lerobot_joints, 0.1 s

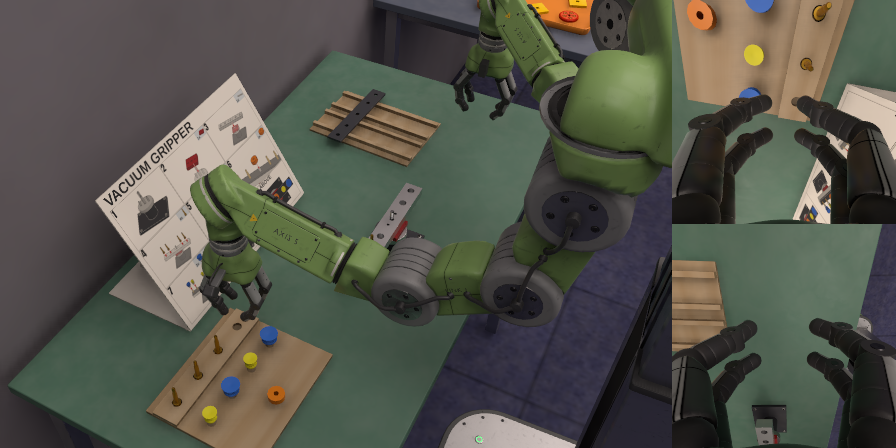R joints 46 -31 88 47 133 131 -91, 347 -469 149, 0 0 -100, -100 4 0, 47, tips 18 -32 146, 18 31 146, -18 31 146, -18 -32 146. L joints 1 11 36 58 50 -134 -125, 565 203 110, -1 -1 -100, 99 10 -1, 22, tips 18 19 146, 18 -19 147, -18 -19 147, -18 19 147. Torso joints 801. Base. Camera 70 877 1130, 30 -64 -71, -91 -42 0
{"right_j1.pos": 45.7, "right_j2.pos": -31.3, "right_j3.pos": 88.2, "right_j4.pos": 47.3, "right_j5.pos": 132.6, "right_j6.pos": 130.9, "right_j7.pos": -90.9, "right_grip.pos": 38, "right_thumb_x.pos": 18.4, "right_thumb_y.pos": -31.9, "right_thumb_z.pos": 146.1, "right_index_x.pos": 18.4, "right_index_y.pos": 31.4, "right_index_z.pos": 146.3, "right_middle_x.pos": -18.4, "right_middle_y.pos": 31.2, "right_middle_z.pos": 146.0, "right_ring_x.pos": -18.4, "right_ring_y.pos": -32.0, "right_ring_z.pos": 146.2, "left_j1.pos": 1.0, "left_j2.pos": 11.5, "left_j3.pos": 36.0, "left_j4.pos": 58.1, "left_j5.pos": 50.4, "left_j6.pos": -134.5, "left_j7.pos": -124.8, "left_grip.pos": 17, "left_thumb_x.pos": 18.4, "left_thumb_y.pos": 19.0, "left_thumb_z.pos": 146.2, "left_index_x.pos": 18.4, "left_index_y.pos": -19.1, "left_index_z.pos": 146.7, "left_middle_x.pos": -18.4, "left_middle_y.pos": -18.8, "left_middle_z.pos": 146.9, "left_ring_x.pos": -18.4, "left_ring_y.pos": 18.9, "left_ring_z.pos": 146.9, "t1.pos": 801.2, "forward.pos": 0.0, "left.pos": 0.0, "turn_left.pos": 0.0}

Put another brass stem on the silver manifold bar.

{"right_j1.pos": 45.8, "right_j2.pos": -31.3, "right_j3.pos": 88.2, "right_j4.pos": 47.3, "right_j5.pos": 132.6, "right_j6.pos": 130.9, "right_j7.pos": -90.9, "right_grip.pos": 37, "right_thumb_x.pos": 18.4, "right_thumb_y.pos": -32.7, "right_thumb_z.pos": 146.0, "right_index_x.pos": 18.4, "right_index_y.pos": 30.9, "right_index_z.pos": 146.2, "right_middle_x.pos": -18.4, "right_middle_y.pos": 30.7, "right_middle_z.pos": 146.0, "right_ring_x.pos": -18.4, "right_ring_y.pos": -32.1, "right_ring_z.pos": 146.2, "left_j1.pos": 4.0, "left_j2.pos": 16.7, "left_j3.pos": 31.2, "left_j4.pos": 55.4, "left_j5.pos": 47.0, "left_j6.pos": -129.7, "left_j7.pos": -130.5, "left_grip.pos": 18, "left_thumb_x.pos": 18.4, "left_thumb_y.pos": 19.0, "left_thumb_z.pos": 146.1, "left_index_x.pos": 18.4, "left_index_y.pos": -18.5, "left_index_z.pos": 146.6, "left_middle_x.pos": -18.4, "left_middle_y.pos": -18.7, "left_middle_z.pos": 146.9, "left_ring_x.pos": -18.4, "left_ring_y.pos": 18.9, "left_ring_z.pos": 147.0, "t1.pos": 801.2, "forward.pos": 0.0, "left.pos": 0.1, "turn_left.pos": 0.0}
